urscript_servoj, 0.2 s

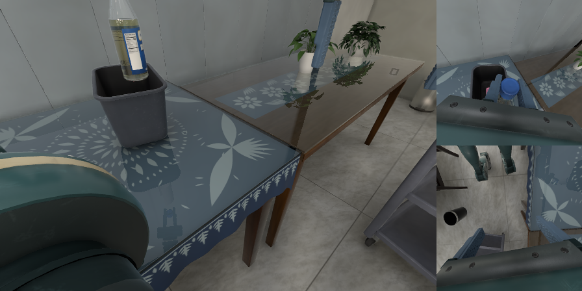R joints 145 -11 -118 53 -26 99 -126, 409 82 345, 0 0 -100, 0 100 0, 110. L joints 15 119 13 85 78 -77 -137, 408 637 445, 57 63 -53, 74 -67 0, 32. Torso joints 253. Camera 96 57 416, 61 52 -60, 65 -76 0
servoj([2.5290, -0.1932, -2.0680, 0.9222, -0.4498, 1.7277, -2.1910]) # right
rq_move(0) # right
servoj([0.2562, 2.0822, 0.2261, 1.4798, 1.3544, -1.3366, -2.3867]) # left
rq_move(182) # left
set_torso([0.253])

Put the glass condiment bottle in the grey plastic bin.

servoj([2.5312, -0.1898, -2.0677, 0.9267, -0.4498, 1.7264, -2.1909]) # right
servoj([0.4026, 1.9839, 0.0840, 1.5759, 1.2248, -1.3595, -2.3266]) # left
rq_move(255) # left
